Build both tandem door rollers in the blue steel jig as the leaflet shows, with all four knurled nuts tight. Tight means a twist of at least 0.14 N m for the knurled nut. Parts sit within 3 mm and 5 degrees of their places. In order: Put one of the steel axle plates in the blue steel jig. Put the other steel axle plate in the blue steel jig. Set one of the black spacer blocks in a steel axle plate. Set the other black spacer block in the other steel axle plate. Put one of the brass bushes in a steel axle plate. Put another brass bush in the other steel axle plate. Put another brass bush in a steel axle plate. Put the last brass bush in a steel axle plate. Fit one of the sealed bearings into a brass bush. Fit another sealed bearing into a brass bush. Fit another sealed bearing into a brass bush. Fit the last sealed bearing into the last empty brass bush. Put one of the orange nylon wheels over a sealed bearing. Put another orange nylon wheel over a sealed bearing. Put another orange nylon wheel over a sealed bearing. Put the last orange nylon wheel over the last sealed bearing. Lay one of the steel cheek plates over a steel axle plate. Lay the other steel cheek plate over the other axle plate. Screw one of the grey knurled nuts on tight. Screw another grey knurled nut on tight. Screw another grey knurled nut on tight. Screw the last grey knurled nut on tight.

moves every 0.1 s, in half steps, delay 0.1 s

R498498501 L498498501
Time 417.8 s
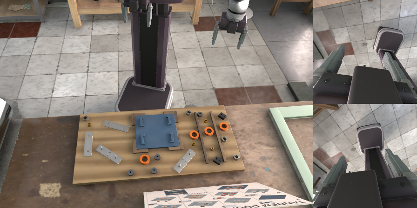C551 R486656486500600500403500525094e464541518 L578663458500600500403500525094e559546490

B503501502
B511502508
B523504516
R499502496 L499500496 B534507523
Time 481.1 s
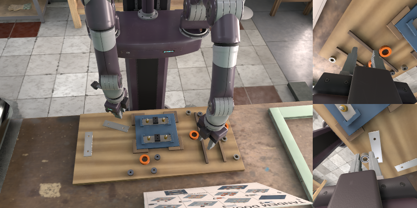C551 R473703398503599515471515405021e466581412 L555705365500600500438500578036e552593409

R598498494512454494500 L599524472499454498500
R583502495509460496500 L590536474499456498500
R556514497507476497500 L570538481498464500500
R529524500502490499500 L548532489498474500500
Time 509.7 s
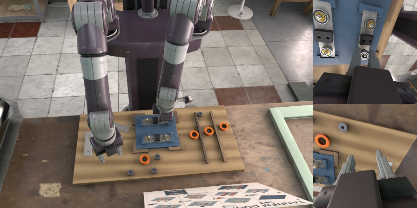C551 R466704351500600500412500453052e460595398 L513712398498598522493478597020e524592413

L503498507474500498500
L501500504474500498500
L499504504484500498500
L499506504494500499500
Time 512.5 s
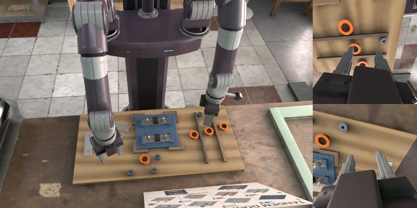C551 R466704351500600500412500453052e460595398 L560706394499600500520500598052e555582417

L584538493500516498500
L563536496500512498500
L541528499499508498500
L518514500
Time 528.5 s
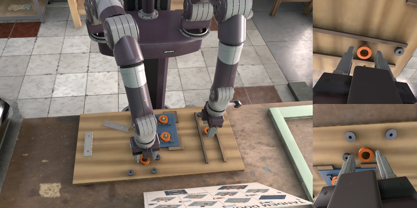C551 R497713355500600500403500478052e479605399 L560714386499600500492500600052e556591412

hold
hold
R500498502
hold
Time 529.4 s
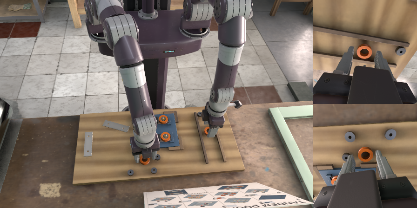C551 R497713355500600500403500478052e479605399 L560714386500600500492500600052e557592412

R498512501500500500496
R498522500
R498518500
hold
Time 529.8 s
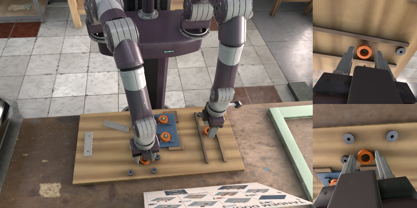C551 R496717354500600500403500478048e479608398 L560714386500600500492500600052e557592412

hold
R500498502500500500460
R500498502500500500460
R498498501500500500490
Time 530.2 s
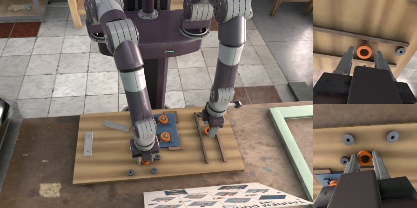C551 R496717354500600500403500478037e479609398 L560714386500600500492500600052e557592412

R498498501500500500490
R500498502500500500490
R500498502
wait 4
R500476502
R500452502500498500500
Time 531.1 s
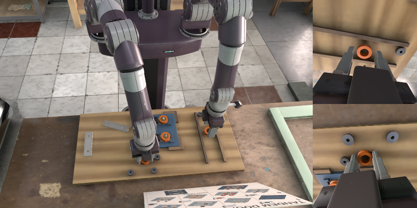C551 R496717354500600501403500478036e479609398 L560715386500600500492500600052e557592412

R500440508501484496500
R503442515501464494500
R506454526507438489500
R509468539511416486500
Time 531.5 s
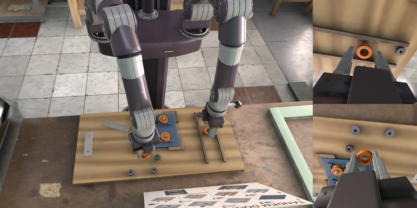C551 R497705356503600501409503459037e478599401 L560714386500600500492500600052e557592412

R510482547513406487500
R509492551515402487500
R508496553517402490500
R506500553518406494500
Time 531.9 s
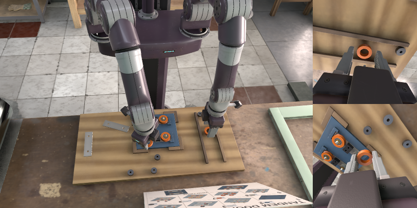C551 R499701366507599515458517411036e477596402 L560714386500600500492500600052e557592412

R504512546517422498500
R502526535513442499500
R499534520506470499500
R498534510
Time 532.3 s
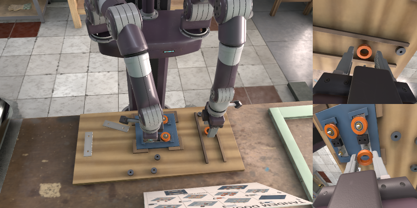C551 R500705375497596527508527404037e481599402 L561714386500600500492500600052e557592412

R497522503500498500500
R500508502
hold
hold
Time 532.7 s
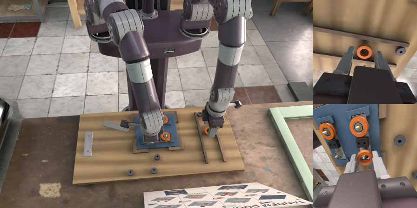C551 R500710375497596528509528404037e482603401 L560714386500600500492500600052e557592412

R498498501
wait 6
R497500503
R497504503
R498504501
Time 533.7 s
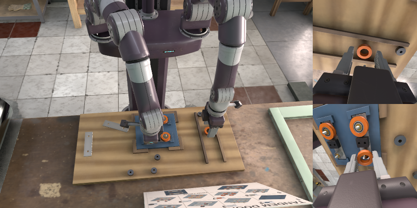C551 R500710375497596528509528404037e482603401 L560714386500600500492500600052e557592412

R500504502
R497504503
hold
R497500505498500500500
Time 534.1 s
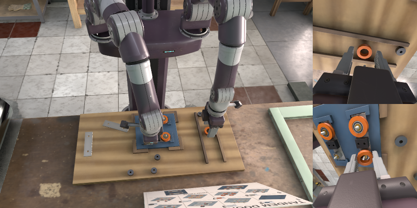C551 R500711375497596528509528404037e482604401 L560714386500600500492500600052e557592412

R501500506496500499500
R501498506490500500500
R497498505478500499500
R495498505470500497500
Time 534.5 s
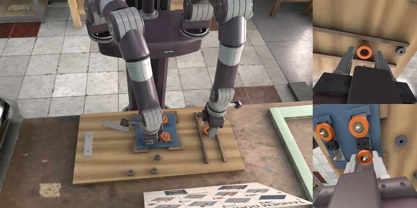C551 R500711376497598521509522403037e482602402 L560715386500600500492500600052e557592412

R497498505468500497500
R497500503476500498500
R497502503488500499500
R498506501496500501500
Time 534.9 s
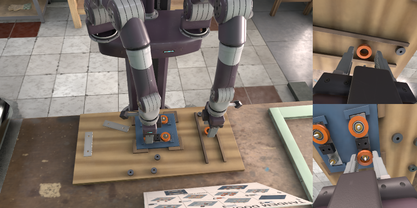C551 R500712376500600501509501400037e483595408 L561714386500600500492500600052e557592412

R498510501
R498510501
R498506501
hold
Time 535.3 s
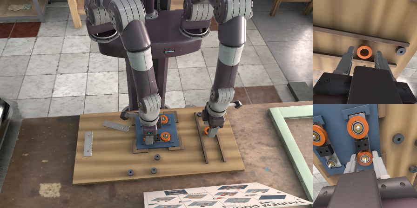C551 R500714376499600500509500400037e483597407 L560715386500600500492500600052e557592412

hold
R499500504500500500510 L500510500
R499500504500500500509 L500522500
L500516500
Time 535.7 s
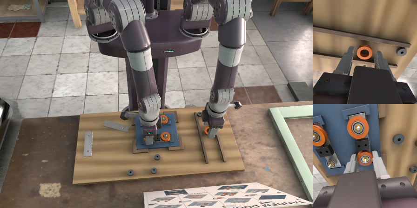C551 R500714376500600500509500400046e483597407 L561716386500600500492500600052e557593412

R498498500 L500504500
L500500502
hold
hold
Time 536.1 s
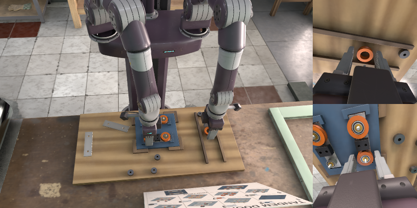C551 R500714376499600500509500400046e483597407 L561718386500600500492500600052e557595411

R500498502 L498498501500500500460
L498498501500500500460
L500498502500500500460
L500498502500500500490
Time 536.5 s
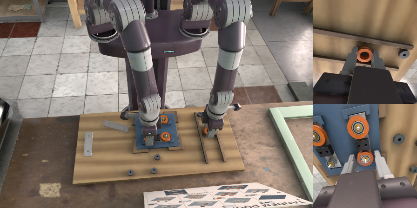C551 R500714376499600500509500400046e483597407 L561718386500600500492500600036e557595411

L500498502500500500490
L500498502500500500490
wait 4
R498474501 L498474501
R492452500500504500500 L496450501
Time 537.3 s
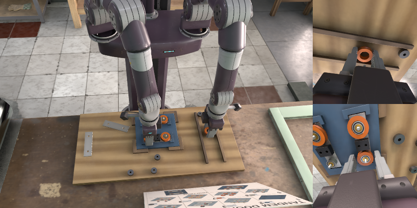C551 R500714376499600500509500400046e483597407 L561718386500600500492500600036e557595411

R461448499500524500500 L478430505502500500500
R427460497500546500500 L457426510506500501500
R403478494500564500500 L427448514510500500500
R393494492500576500500 L404478515514500501500
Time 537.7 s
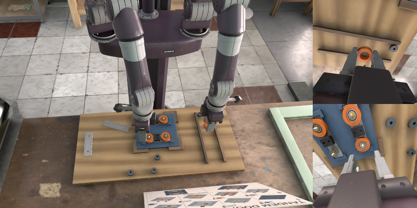C551 R492705376500600500492500400046e477589410 L557705387500600501492499600036e553584416

R391500491500580500500 L394496514516500502500
R391500493500580500500 L394500516514500503500
R393502494500580502500 L393498518514500503500
R394510496501580502500 L393498520514500503500
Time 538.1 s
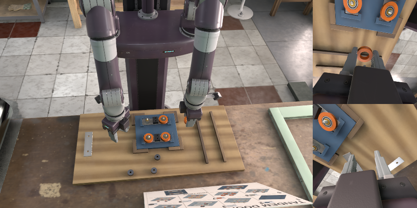C551 R469704373501600500438500421046e462586407 L535702390500599511492489599036e539584416

R396524496501580502500 L393500520514500503500
R405538494500578502500 L395500519514500503500
R425540495500564502500 L400500516514500503500
R449532498500546502500 L410502516514498503500
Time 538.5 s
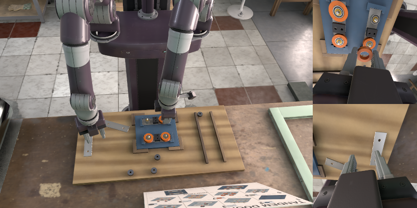C551 R447709372501600500405501469046e448590404 L512702394500598521492480598036e525587416

R475516500500524502500 L433514513509498504500
R493504503 L459526509
L480534506
L495536503
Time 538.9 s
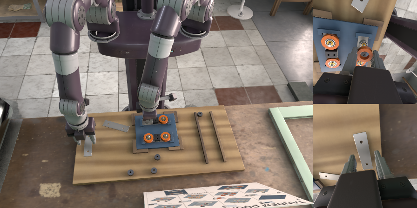C551 R439713371500600500400501490046e443594403 L497705396498596527492473596036e517592415

L500524502
hold
L501500502500500500500
hold
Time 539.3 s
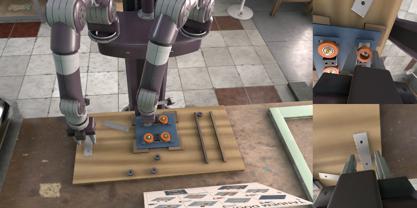C551 R439713371500600500400500490046e443594403 L496710396498596527492473596036e515596414

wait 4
R504498501
R506498501 L503498503
hold
hold
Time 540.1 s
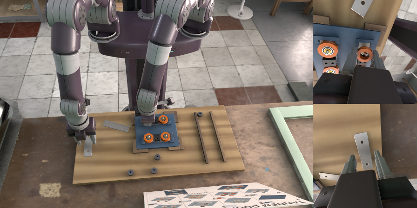C551 R440713371500600500401500490046e444594402 L496710396498596527492472596036e515597414

hold
L501500502
L499504504
L499506504
L500506502
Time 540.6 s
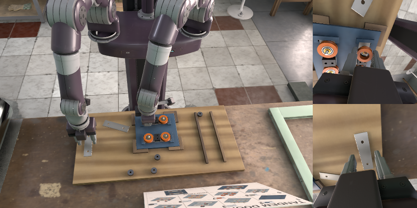C551 R440713371500600500400500490046e444594402 L496711396498596527492472596036e515597414

L501504502
L505502505
hold
L499498506496500499500
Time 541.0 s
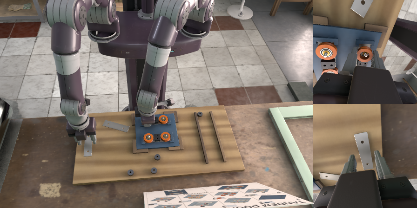C551 R440714371500600500400500490046e444594402 L496712397498596527492472596036e515598413

L497498505490500500500
L501498504478500499500
L505500505470500497500
L503500505466502496500
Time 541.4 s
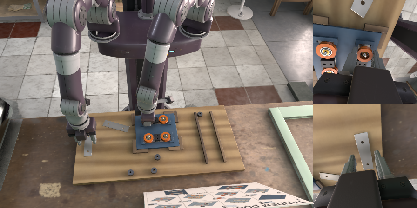C551 R440714371500600500401500490046e444594402 L496712397498598519491481598036e514595416

L499500504474502498500
L499502504488500499500
L501506502
L501510502500500500500
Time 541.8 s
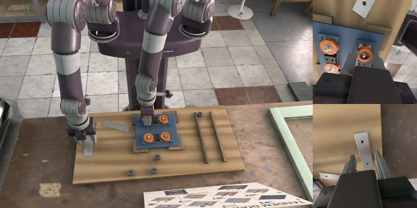C551 R440713371500600500400500490046e444594402 L496713397500600500492500600036e512592421

L501510502
L501506502
hold
hold
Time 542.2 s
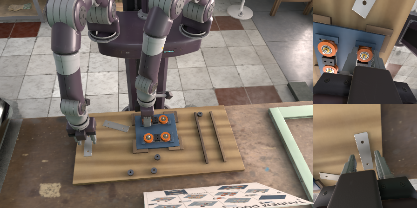C551 R440713371500600500401500490046e444594402 L496715397500600500492500600036e511593420

R500516502 L501500502500500500510
R500530502498498500500
R501522502
R502506500500498502500
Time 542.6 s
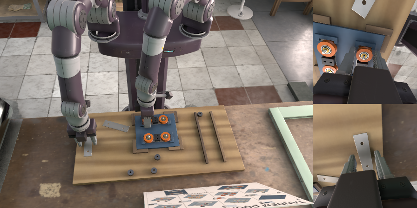C551 R440717371500600500401500490046e443597401 L496715397500600500492500600046e511593420

hold
R501498502
hold
R501498502500500500460
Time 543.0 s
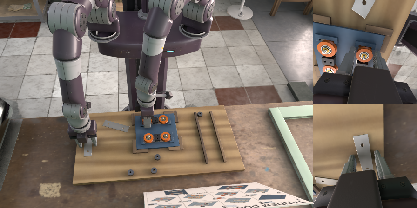C551 R440718371500600500401500489046e444598401 L496715397500600500492500600046e511593420

R501498502500500500460
R501498502500500500471
hold
hold
hold
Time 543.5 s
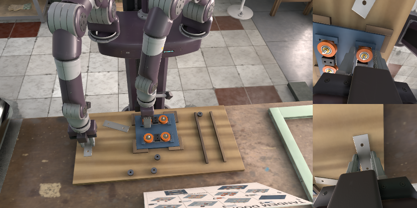C551 R440718371500600500401500489029e444598401 L496715397500600500492500600046e511593420

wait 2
R501472502 L501474502
R506446501500496500500 L506452499500496500500
R532432503500480500500 L530448484500474500500
R564434507500462500500 L557458468500446500490
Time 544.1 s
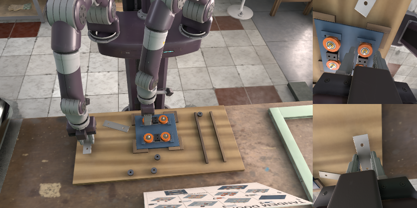C551 R441711371500600500401500486029e444594403 L497709397500600500488500599046e513589422

R593458507500444500500 L576476456500422500500
R609486509502430499500 L583492452500406500500
R613498510502424499500 L586500448500400500500
R612500512500424498500 L586500448500400498500
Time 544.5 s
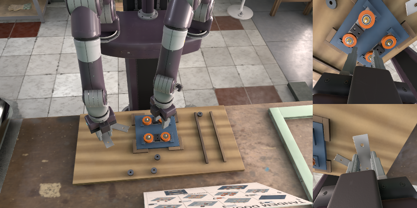C551 R461704373499600500417500445029e456586407 L513704387499600500434499575036e524586419

R612498512499424498500 L586500450499400498500
R614498512500422498500 L585498452499398498500
R614498512500422498500 L585498452499398498500
R612500512500424498500 L586500448499398498500
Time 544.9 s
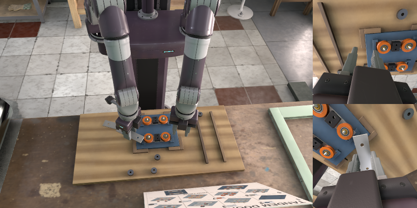C551 R485704375499600500460500408029e471587409 L531704375499600500400499509036e536588413

R604500510500430498500 L586500448499400498500
R591502507499440498500 L581500451498402500500
R560514508499462498500 L567500460498418500500
R532524505500484498500 L550498471499442498500
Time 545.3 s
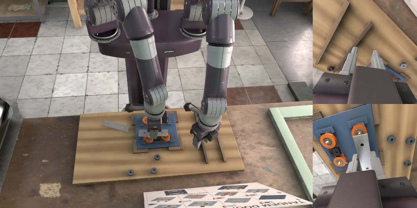C551 R506705377499600500507500400029e484590411 L549705364499600500420499440036e547592409

R512518503 L526498485499468498500
hold
R499500504
hold
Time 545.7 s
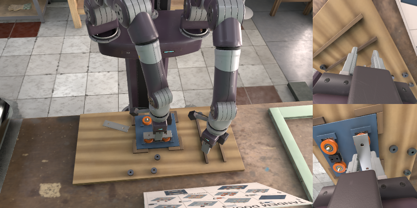C551 R508708377500600500510500401029e487594411 L554705361500600500433500425036e551594407

L500498502500500500500
hold
hold
L498498501
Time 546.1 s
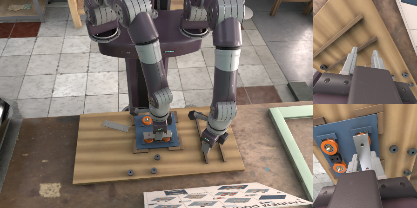C551 R509708377500600500510500401029e487594411 L554705361500600500434500425036e551594407

R496498501 L496498501
L494498501
hold
hold
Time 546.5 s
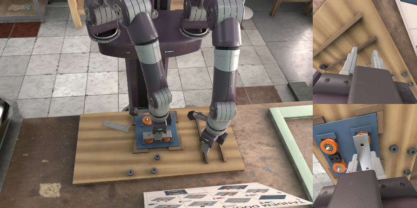C551 R508708377500600500510500401029e487594411 L553705361500600500434500425036e551595407

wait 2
R500500502
R500502502500502500500
R500504502
R498506501
R498506501
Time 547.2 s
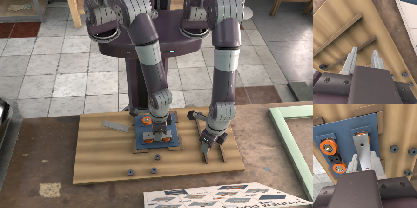C551 R508709377500600500509500400029e487595410 L553705361500600500433500425036e551595407

R500506502
R500506502
R500504502
hold
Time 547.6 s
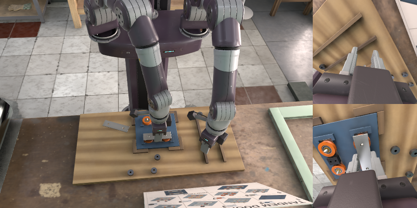C551 R508711377500600500509500400029e488596410 L553705361500600500433500425036e551595407

R499498504
R497498503
R496500501
R498500500
hold
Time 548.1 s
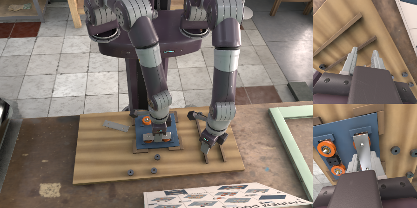C551 R508711377500600500509500400029e488596410 L553705361500600500433500425036e551595407

hold
R500500502
hold
hold
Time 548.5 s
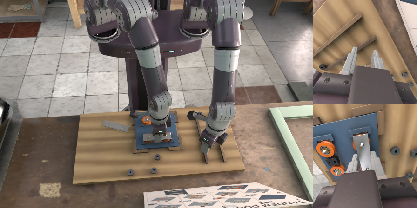C551 R508712376500600500509500400029e488597410 L553705361500600500433500425036e551595407

hold
R498498501500500500510
R498498501500500500509
hold
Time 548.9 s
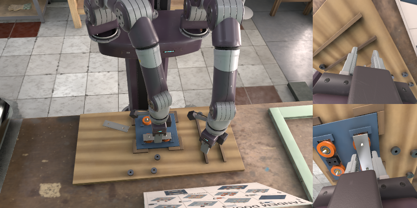C551 R508711377500600500509500400039e488597410 L553705361500600500433500425036e551595407

hold
R500496502
R497480503
R491462504
R463460516500506500500
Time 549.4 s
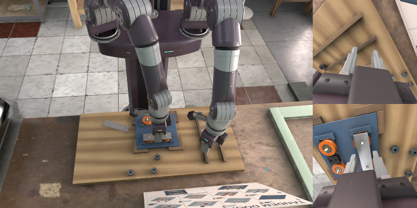C551 R508709377500600500509500400038e487595410 L553705361500600500433500425036e551595407

R430472529500516500506
R410486534500522500500
R406494536500524500500
R405502537500524502500
